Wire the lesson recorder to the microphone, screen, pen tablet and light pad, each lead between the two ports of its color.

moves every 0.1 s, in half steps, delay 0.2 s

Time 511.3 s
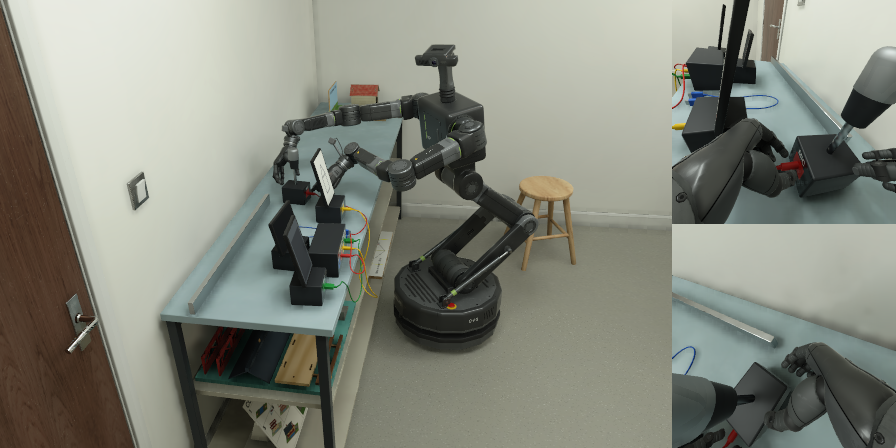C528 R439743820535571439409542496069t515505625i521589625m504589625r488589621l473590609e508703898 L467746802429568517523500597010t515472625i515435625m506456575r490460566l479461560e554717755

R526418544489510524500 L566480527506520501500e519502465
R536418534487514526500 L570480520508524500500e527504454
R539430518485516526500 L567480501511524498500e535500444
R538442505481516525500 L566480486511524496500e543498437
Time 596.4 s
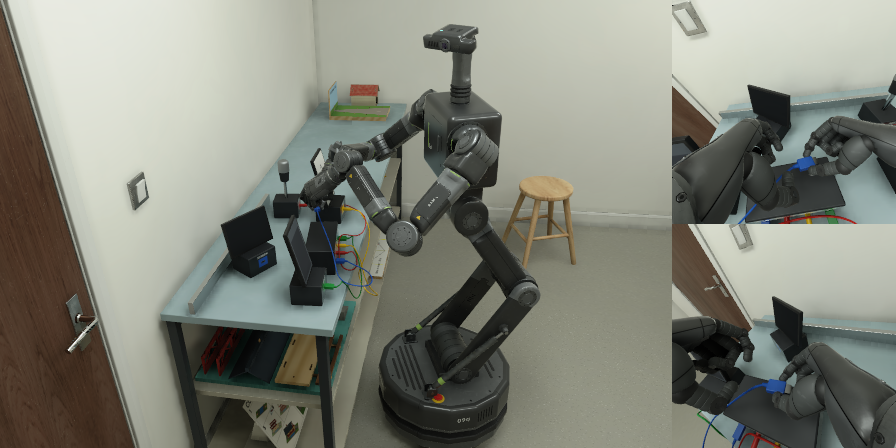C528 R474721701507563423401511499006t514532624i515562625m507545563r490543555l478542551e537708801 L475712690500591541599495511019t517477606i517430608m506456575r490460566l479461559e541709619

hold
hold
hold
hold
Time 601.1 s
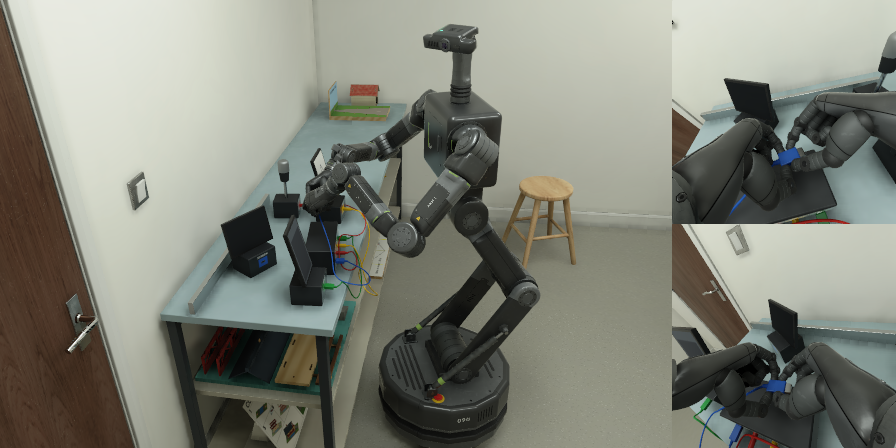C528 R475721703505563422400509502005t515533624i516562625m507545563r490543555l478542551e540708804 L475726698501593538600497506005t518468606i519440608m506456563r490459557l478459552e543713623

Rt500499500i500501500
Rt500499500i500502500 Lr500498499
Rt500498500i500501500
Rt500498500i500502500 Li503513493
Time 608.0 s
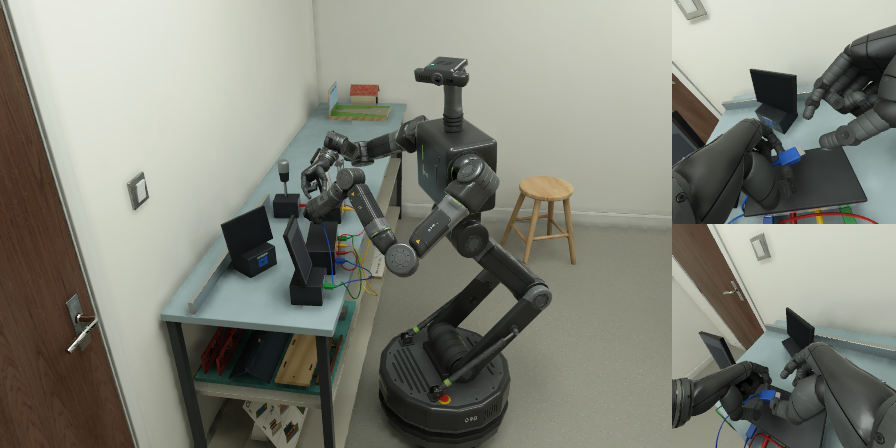C528 R473708699518562423402512486016t515525624i515568626m506544574r490540566l478539559e517713804 L475725685495593537599499516006t519468606i518440609m506455562r490457555l478458551e539727617

R476460540492480470500t501510498i501490497m500500499r500500499l501500499 L486470520498520530500
R476456542492486466500t499492503i498510503m500500501r500500501l500500501 L486470522498520532500
R476458542495496462500l500500501 L486470522498520532500
R478468539499504463500 L486470520498520532500
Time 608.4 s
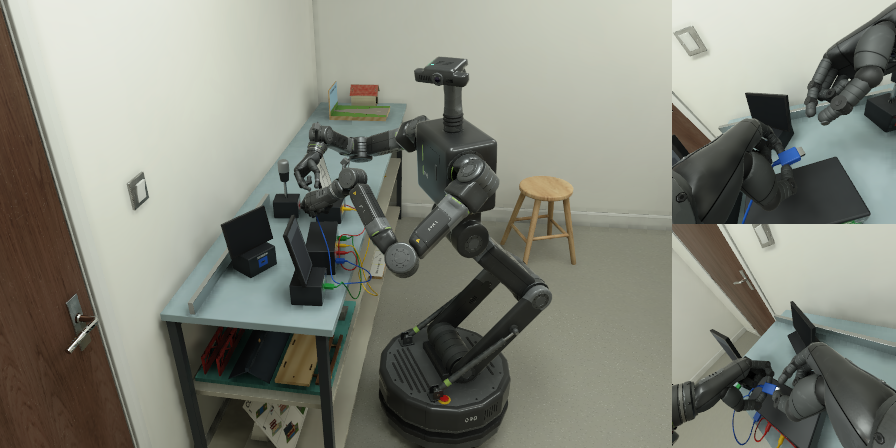C528 R469702706539552424408528472001t516535622i516557623m506544573r490540565l479539559e515709804 L472720689482591537598519502006t519468606i518440609m506455562r490456555l478458551e540726616

R479480533505510464500 L486470518500520531500
R480490529511514465500 L484470519500520531500
R482496521515518466500 L484472519498520532500
R483498513516518469500 L484472519498520532500
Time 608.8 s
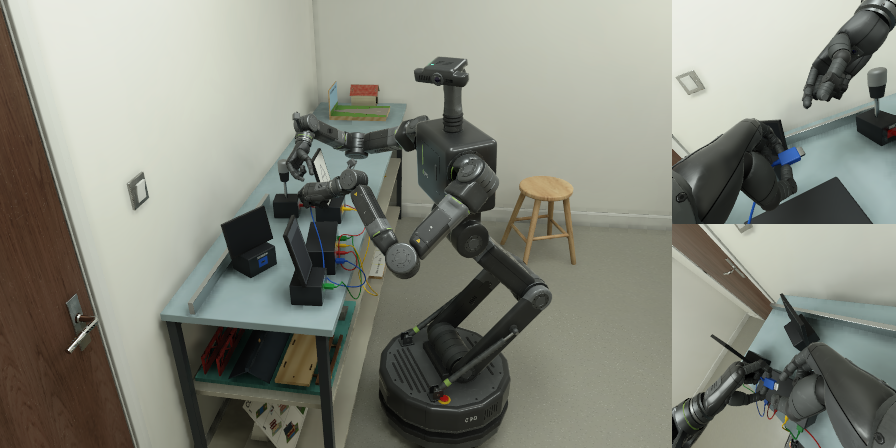C528 R465696714548541423418551475011t515528625i515566625m506544574r490540566l479539560e511704803 L467714693468586539591540488006t519468606i518440609m506455562r490456555l478458551e540726615

R482502500518518471500 L486472520498520530500
R482506490519518473500 L486472520500520531500
R485508485518516479500 L489476514499518526500
R491508484513510486500 L492484509499512518500t499489494i503515491
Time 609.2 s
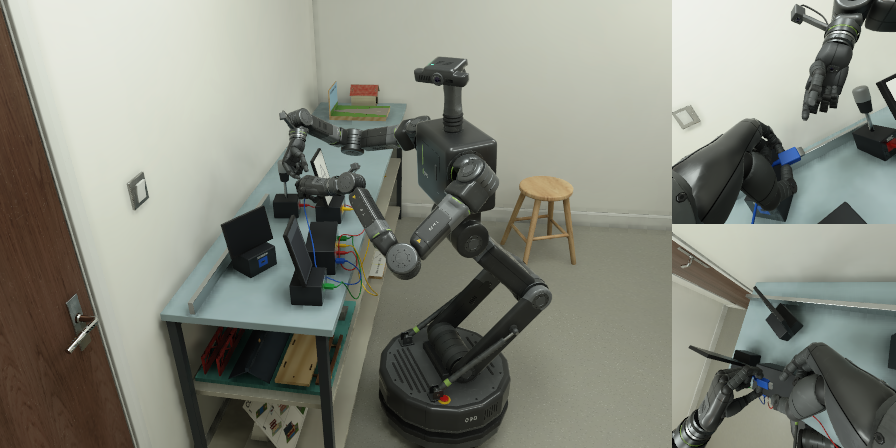C528 R461696717548539421427568490012t515528625i515566626m506544574r490540566l479539560e508701801 L464709697457580542580556477006t519468606i518440609m506455562r490456555l478458551e540726614

R496504489507506493500 L497490504500506508500t499490495i503514492
hold
hold
hold
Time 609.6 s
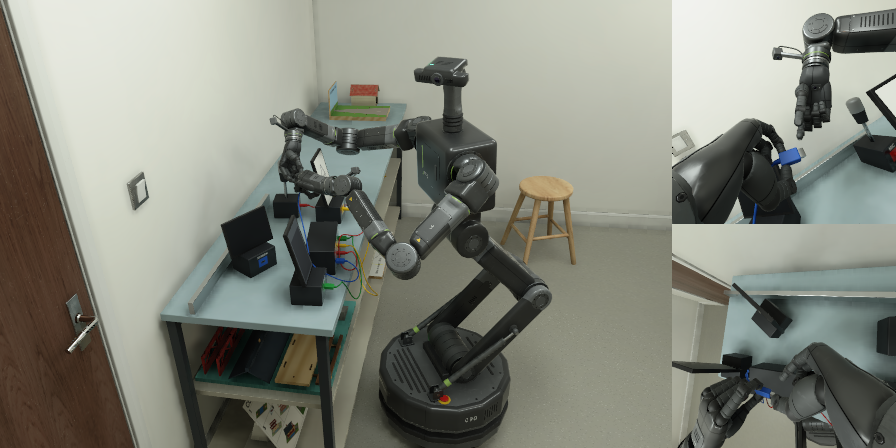C528 R458698714546542421436576503012t515528625i515566626m506544574r490540566l479539560e504698796 L461706700451574546569565469006t518468607i520440609m506455562r490456555l478458551e540724613

hold
R512506490494506499500
R520516481490514500500
R527520479485520501500
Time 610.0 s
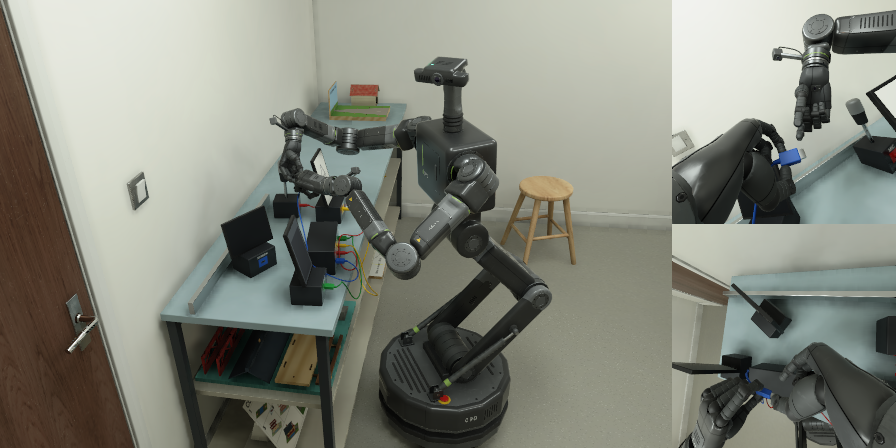C528 R458698714544541420436577503012t515528625i515566626m506544574r490540566l479539560e505699797 L461706700451574547569566469006t517468607i521440609m506455562r490456555l478458551e540725612

R527516479485520501500
R523514474
R516510470
R512508472
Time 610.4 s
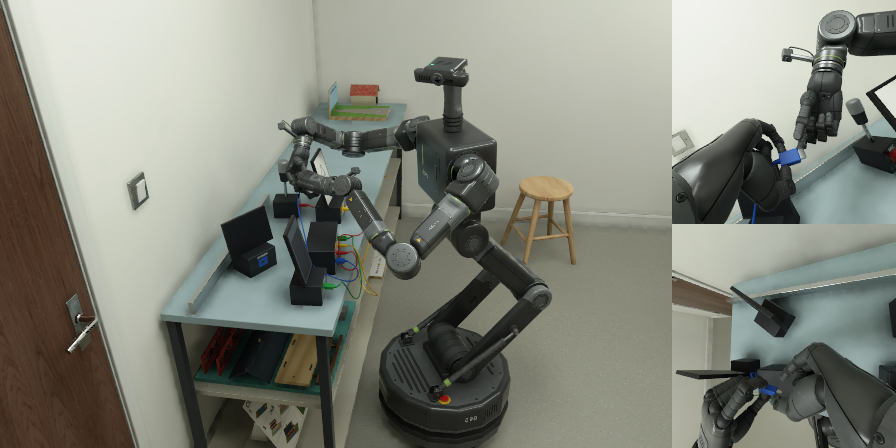C528 R463702709534534412436577504012t515528625i515566626m506544574r490540566l479539560e510704801 L461706700451574546569566469006t517468607i521440609m506455562r490456555l478458551e540725612

R509506477500500500500
R507504485
R506500491
hold
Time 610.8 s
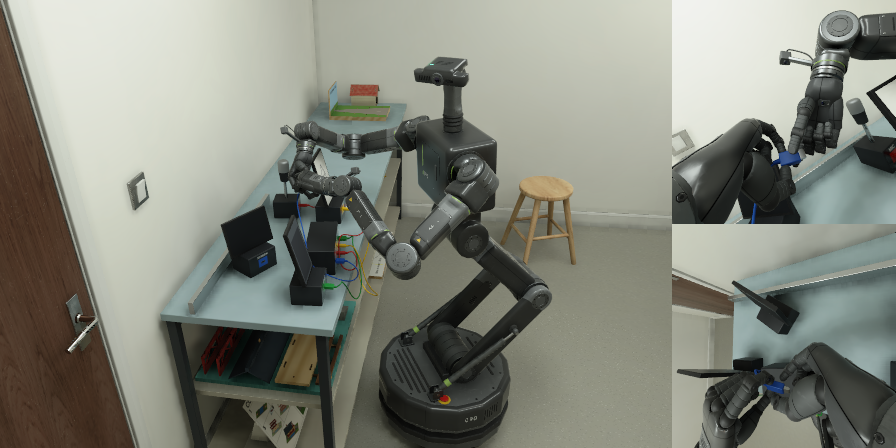C528 R464704705534533412436577504012t515528625i515566626m506544574r490540566l479539560e509705800 L461706700451574546569565469006t517468607i521440609m506455562r490456555l478458551e540725612

Lt502490495
R502498498
hold
hold
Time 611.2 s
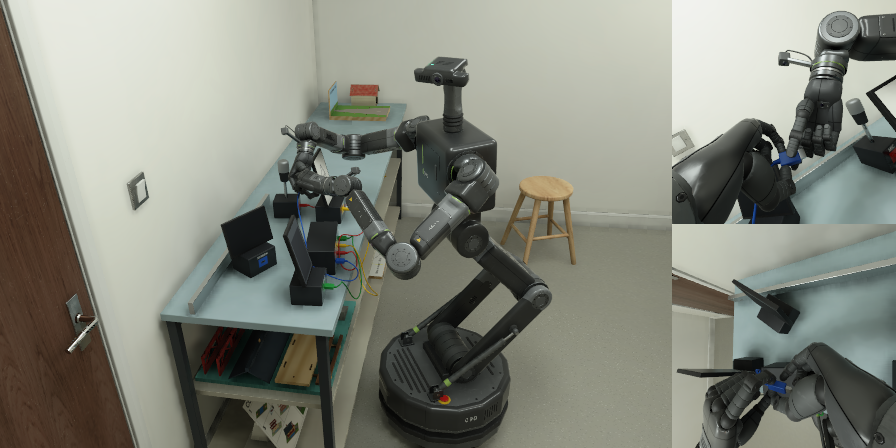C528 R464704704534533412436577504012t515528625i515566626m506544574r490540566l479539560e509706799 L461706700451574546569565469006t517468607i521440609m506455562r490456555l478458551e540725613

Rt500507500i500495500
hold
Rt500507500i500494500
Rt500506500i501494500
Rt500501500i501494500
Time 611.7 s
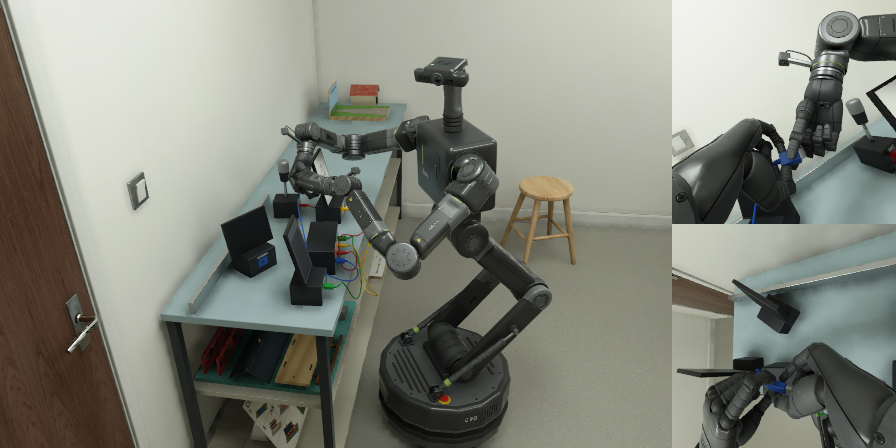C528 R464704704534533412436577504005t515532625i515563626m506544574r490540566l479539560e509706799 L461706700451574546569565469006t518468607i521440609m506455562r490456555l478458551e540725612

Rt500500499i501494500
Rt501509497i501493497
Rt502522492i503483492m500500497r500500497l500500498
Rt503532486i505474486
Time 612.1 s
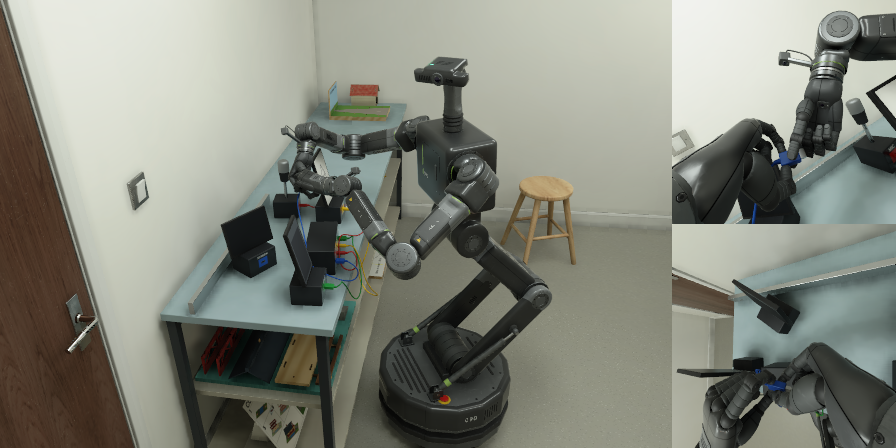C528 R464704704534533412436577504001t515534625i516557626m506544574r490540566l479539560e509706799 L461706700451574547569566469006t518468607i521440609m506455562r490456555l478458551e540725612

Rt504533485i506471485m500500497r500500497l501500497
Rm500500497r500500497l501501497 Lt502490494
Rm500500497r500500497
Rm500500497r500500497l500500498
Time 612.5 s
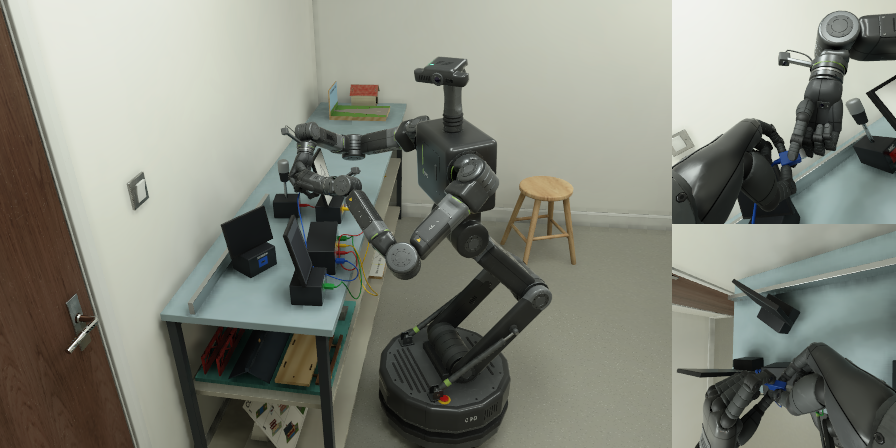C528 R464704704534533412436577504000t515537624i516556625m506544571r490540563l479539557e509706799 L461706700451574546569565469006t518468607i521440609m506455562r490456555l478458551e540725613

Rm500500497r500500497l500500498
hold
Rm500500497r500501497l500501498 Lt502492496i500511494
Lt501497499i500504499
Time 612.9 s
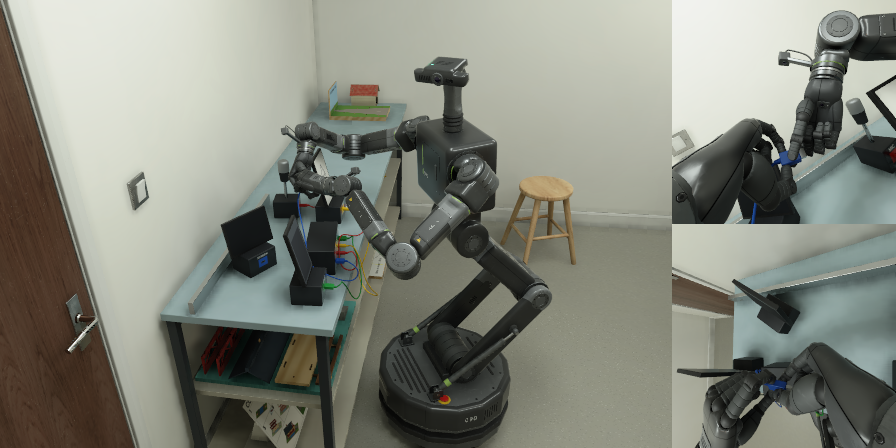C528 R464704704534533412436577504000t515537624i516557625m506544567r491540559l479540554e509706799 L461706700451574546569565469006t518469607i521440609m506455562r490456555l478458551e540725613

Rm500500497l500501498 Lt500501500i500499500
Rt505531485r499501499 Lt500501500
Lt500502499i500499499
Lt500503500i500498499
